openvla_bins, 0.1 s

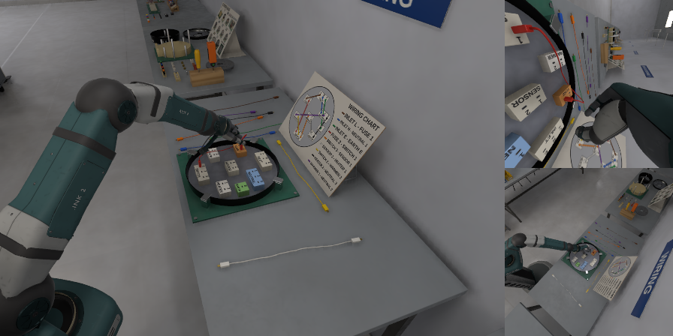R -42 -104 1085, 66 41 63, -31 -61 73, 13, tips 15 27 124, 15 67 125, 6 43 74. Base. Camera 766, 0 -76 -65

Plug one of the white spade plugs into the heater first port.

130 130 124 128 128 128 35 128 128 128 128 128 128 128 128 128 128 128 128
